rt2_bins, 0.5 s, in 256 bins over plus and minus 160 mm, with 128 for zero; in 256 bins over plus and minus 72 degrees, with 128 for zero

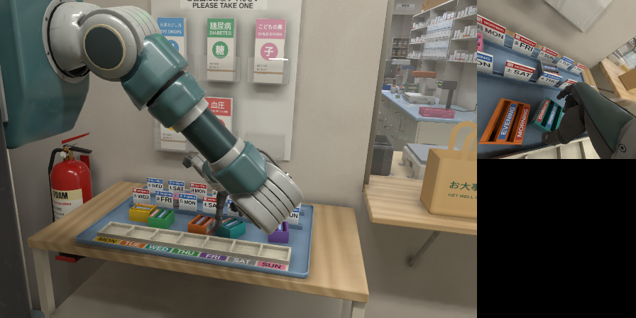R 485 -260 58, 1 0 -100, 87 -50 1, 53, tips 15 1 124, 15 93 126, 6 44 75, -10 41 66, -21 40 60. Base. Camera -476 -450 527, 94 17 -28, 19 -98 3

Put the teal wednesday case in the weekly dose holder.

0 128 129 115 128 128 128 122 128 130 128 128 127 128 128 128 128 128 127 128 128 128 128 128 128 128
